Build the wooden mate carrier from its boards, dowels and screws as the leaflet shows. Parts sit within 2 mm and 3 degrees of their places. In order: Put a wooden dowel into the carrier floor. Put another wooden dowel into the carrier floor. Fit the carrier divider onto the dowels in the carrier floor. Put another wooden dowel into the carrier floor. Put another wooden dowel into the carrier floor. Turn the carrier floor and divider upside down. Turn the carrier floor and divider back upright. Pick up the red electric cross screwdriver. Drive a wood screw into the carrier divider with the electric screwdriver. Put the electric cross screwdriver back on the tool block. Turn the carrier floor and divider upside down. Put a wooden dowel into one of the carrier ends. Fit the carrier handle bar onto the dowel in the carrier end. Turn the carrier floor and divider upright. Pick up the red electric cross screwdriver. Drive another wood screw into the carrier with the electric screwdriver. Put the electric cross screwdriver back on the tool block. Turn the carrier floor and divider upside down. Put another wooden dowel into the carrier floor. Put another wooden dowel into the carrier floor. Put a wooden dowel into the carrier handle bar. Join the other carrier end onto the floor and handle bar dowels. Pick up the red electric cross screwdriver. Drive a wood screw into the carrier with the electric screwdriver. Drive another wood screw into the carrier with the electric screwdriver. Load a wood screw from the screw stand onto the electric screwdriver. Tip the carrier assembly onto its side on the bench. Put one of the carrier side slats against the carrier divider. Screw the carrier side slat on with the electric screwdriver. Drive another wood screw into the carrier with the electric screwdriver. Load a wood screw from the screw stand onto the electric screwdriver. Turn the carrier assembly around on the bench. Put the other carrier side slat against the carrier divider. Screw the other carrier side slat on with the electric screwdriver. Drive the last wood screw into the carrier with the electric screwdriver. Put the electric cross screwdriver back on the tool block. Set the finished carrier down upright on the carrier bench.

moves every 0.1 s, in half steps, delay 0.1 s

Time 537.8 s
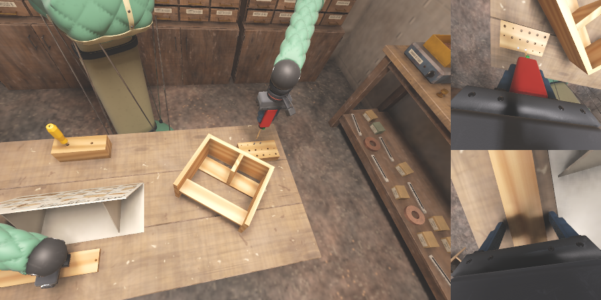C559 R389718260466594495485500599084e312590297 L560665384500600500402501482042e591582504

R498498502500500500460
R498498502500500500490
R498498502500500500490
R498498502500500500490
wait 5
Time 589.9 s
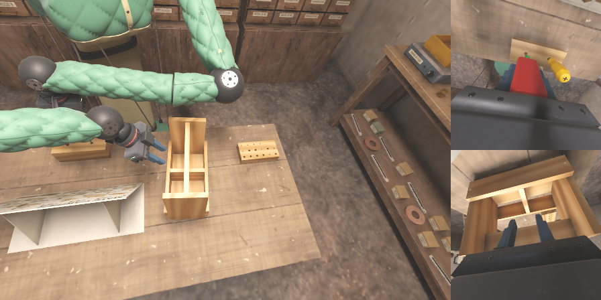C559 R469669339558581504494500600040e336570287 L392674368500600500401500483042e515624386

L501552504
L501538504
L501522504
L500508502
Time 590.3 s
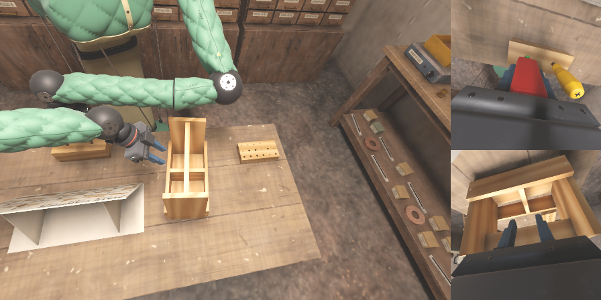C559 R469669339558581504494500600040e336570287 L392683368500600500401500483042e515628388

L500502502500500500524
hold
hold
hold
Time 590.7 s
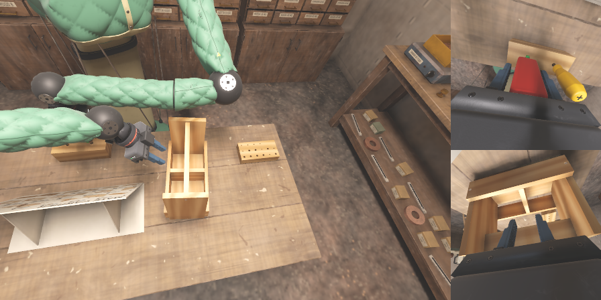C559 R469668339558581504494500600040e336570287 L392684368500600500401500483066e515628389

L500494502
L500484502
L501468504
L501442504
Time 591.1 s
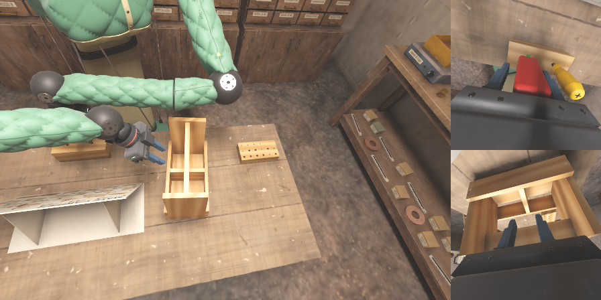C559 R469669339558581504494500600040e336570287 L392681368500600500401500483066e515627388

L501418504
L498396502
L498382502
L501380504
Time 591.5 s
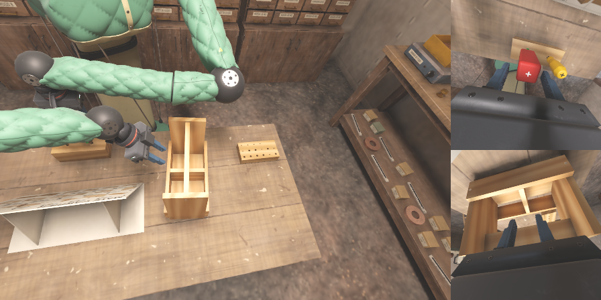C559 R469669339558581504494500600040e336570287 L392661368500600500401500483066e515619383

L501384504e499438470
L501404504e505412463
L500420502e510384458
L500444502e509398468
